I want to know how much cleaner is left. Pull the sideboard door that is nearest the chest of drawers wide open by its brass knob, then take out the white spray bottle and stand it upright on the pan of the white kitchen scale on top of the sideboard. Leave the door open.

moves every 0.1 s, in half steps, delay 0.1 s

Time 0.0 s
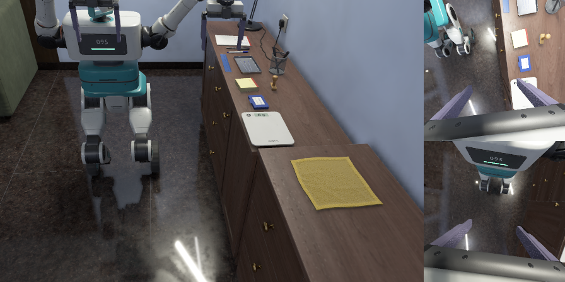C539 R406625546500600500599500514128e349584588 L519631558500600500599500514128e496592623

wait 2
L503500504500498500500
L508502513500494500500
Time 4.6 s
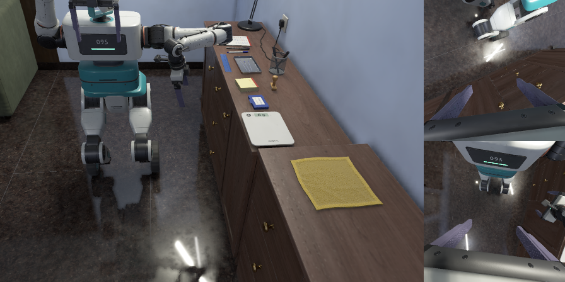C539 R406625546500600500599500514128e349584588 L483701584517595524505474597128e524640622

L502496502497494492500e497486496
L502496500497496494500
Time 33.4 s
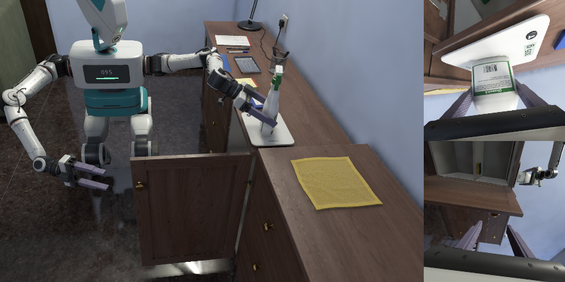C539 R416732473596500473500400500070e310694541 L575676513588545483519500598103e511659598

hold
hold
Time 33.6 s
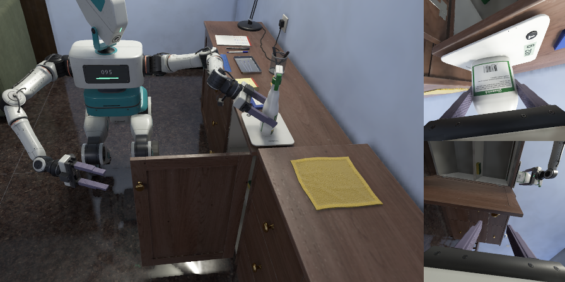C539 R416732473596500473500400500070e310694541 L575676513588545483519500598103e511659598

hold
hold
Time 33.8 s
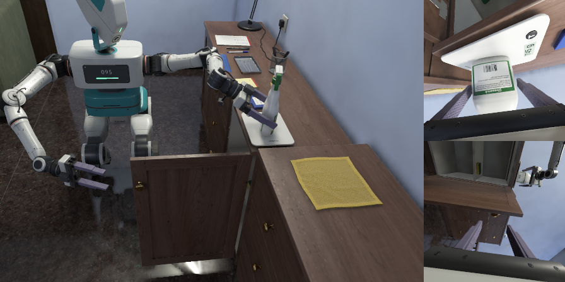C539 R416732473596500473500400500070e310694541 L575676513588544483519500598128e511659598

L496500502
L477498505
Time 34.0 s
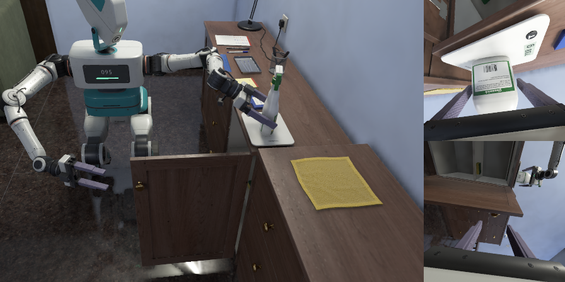C539 R416732473596500473500400500070e310694541 L575676513588545483519500598128e511659598

L454496511
L432496514
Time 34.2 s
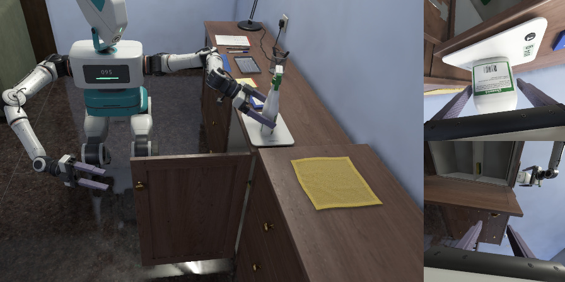C539 R416732473596500473500400500070e310694541 L573676513588545483519500598128e511659599

L415498516
L407498517500502500500e497484510
